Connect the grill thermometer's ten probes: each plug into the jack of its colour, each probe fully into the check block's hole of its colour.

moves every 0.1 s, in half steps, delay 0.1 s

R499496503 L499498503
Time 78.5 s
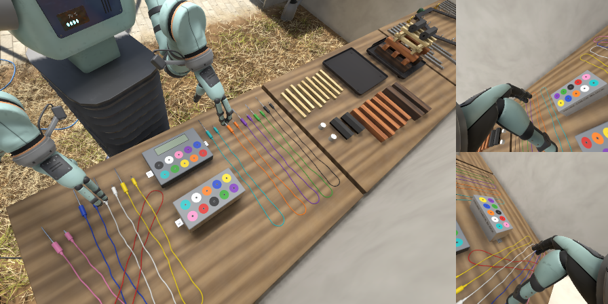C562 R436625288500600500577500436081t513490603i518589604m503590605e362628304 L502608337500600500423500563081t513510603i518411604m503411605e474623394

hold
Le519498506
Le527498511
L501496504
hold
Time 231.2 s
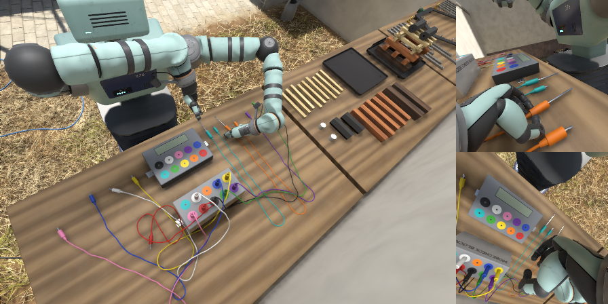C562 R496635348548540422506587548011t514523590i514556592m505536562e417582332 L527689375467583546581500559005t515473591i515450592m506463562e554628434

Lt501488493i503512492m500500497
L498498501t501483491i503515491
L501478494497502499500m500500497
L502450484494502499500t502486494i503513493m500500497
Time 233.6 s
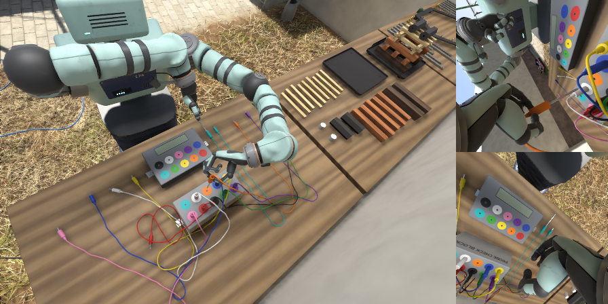C562 R496635347548540422506587549011t514523590i514556592m505536562e417582332 L504633298448546429582504443002t515471589i515452591m506462552e540628384

L490524507497502499500t502488494i503512492
L492516503t502492497i502509495
L494510502t501494498i501507496
L495506503
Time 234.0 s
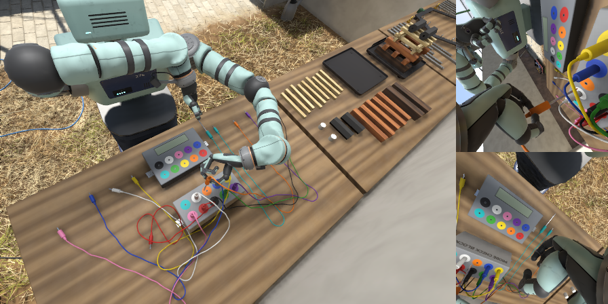C562 R496635348548540422506587548011t514523590i514556592m505536562e417582332 L503638299447544428581503442003t516472590i516451591m506462552e542633386

L497502502
L497500502
hold
hold
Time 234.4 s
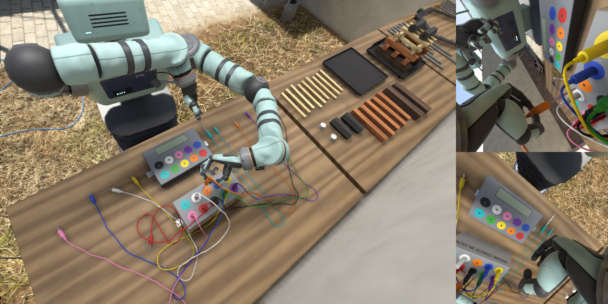C562 R496635348548540422506587548011t514523590i514556592m505536562e417582332 L503640299447544428581503442003t516472590i515451591m506462552e542634386

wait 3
L495496503
hold
hold
L499494503501500497500
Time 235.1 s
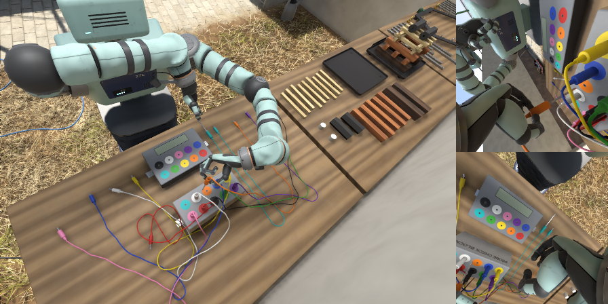C562 R496635348548540422506587548011t514523590i514556592m505536562e417582332 L503639299447544428581503442003t516473590i515451591m506462552e543634386

L502492503502500492500
L498496504502500484500
L492502503503500479500
L493500500502500484500
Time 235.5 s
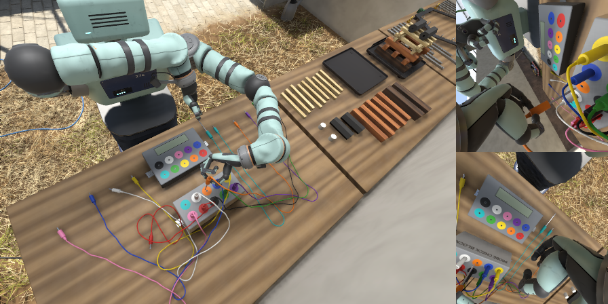C562 R496635348548540422506587548011t514523590i514556592m505536562e417582332 L503640299450549429581497441003t516473590i515451591m506462552e542632386

hold
hold
hold
L497498502
L498502501
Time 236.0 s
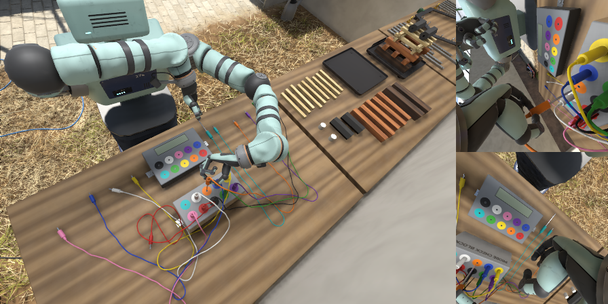C562 R496635348548540422506587548011t514523590i514556592m505536562e417582332 L503640299453552429581493441003t516473590i515451591m506462552e542630386

L500506500
L498508501
L497508502
L497506502
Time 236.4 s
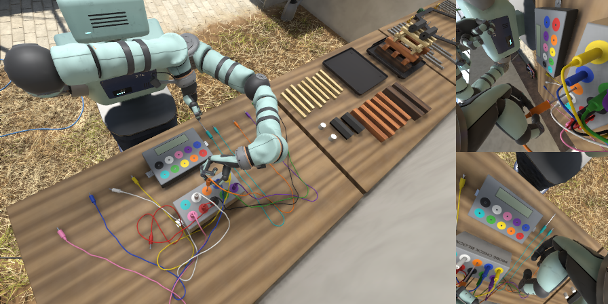C562 R496635348548540422506587548011t514523590i514556592m505536562e417582332 L504642299453552429581493441003t516473590i515451591m506462552e542631386

L496504501
hold
L497498502
hold
hold
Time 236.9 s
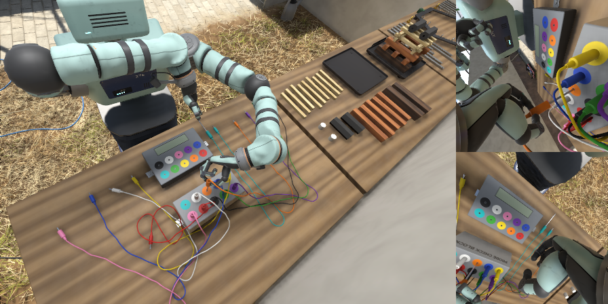C562 R496635348548540422506587548011t514523590i514556592m505536562e417582332 L503643299453552429581493442003t516473590i515451591m506462552e542631386

L496502501t500490495i502509495
L496512498i502510495
L496518498t500488494i502511494
L497518499
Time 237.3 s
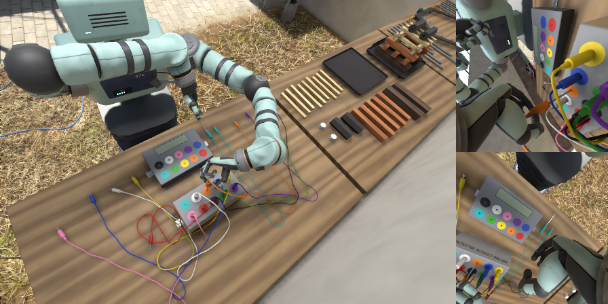C562 R496635348548540422506587548011t514523590i514556592m505536562e417582332 L503646299453552429581493442003t516472590i516451591m506462552e542632386

L497516502t501487494i502513493
L497512502t501485492i501515490
L498508501t501483490i502517488
L497508499t502481489i504519487
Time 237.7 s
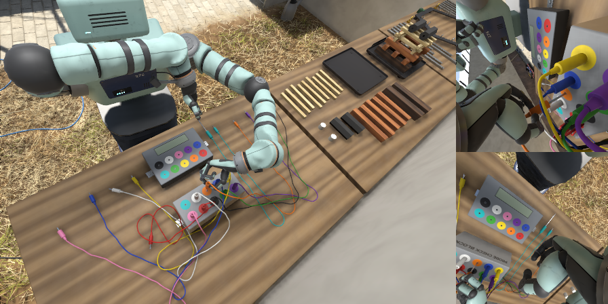C562 R496635348548540422506587548011t514523590i514556592m505536562e417582332 L503649299453552429581493442002t516471590i516451591m506462552e542634386

L497508499t502479487i505520485
L497508499t503478486i506522483
L497514499
L497524499
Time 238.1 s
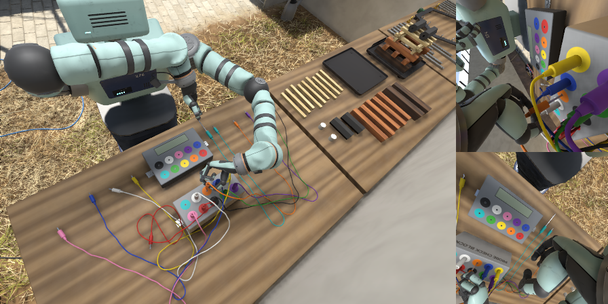C562 R496635348548540422506587548011t514523590i514556592m505536562e417582332 L503651299453552429581493442002t515471589i515451591m506462552e543635386

L497532499
L497536499
L497532499
L497526499
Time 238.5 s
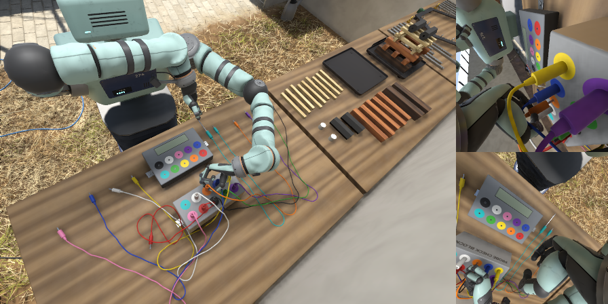C562 R496635348548540422506587548011t514523590i514556592m505536562e417582332 L503657299453552429581493441002t515471589i515451591m506462552e543638386

L497522499
L497520499
L497518499
L497518499
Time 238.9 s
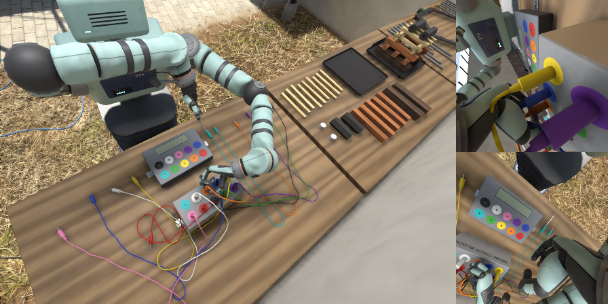C562 R496634348548540422506587548011t514523590i514556592m505536562e417582332 L503660299453552429581493441002t515471589i515451591m506462552e543640387

hold
hold
L499506498t504480488i505520485m500500501
L497498499t502489495i502511493m500501504
L497496499t501501501i500498499m500501506
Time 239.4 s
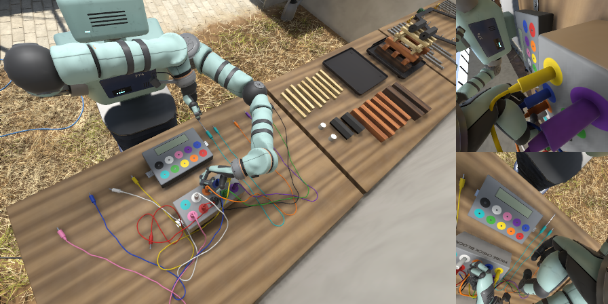C562 R496635348548540422506587548011t514523590i514556592m505536562e417582332 L503660299453552429581493441002t514471589i515451591m506462553e543640386

L497496499t500506502i499493500m500502507
L498478501t499507502i496493499m500501506
L498454504500498500500t499507502i497494500m499500505
L500440524509494499500t499503500i498498500
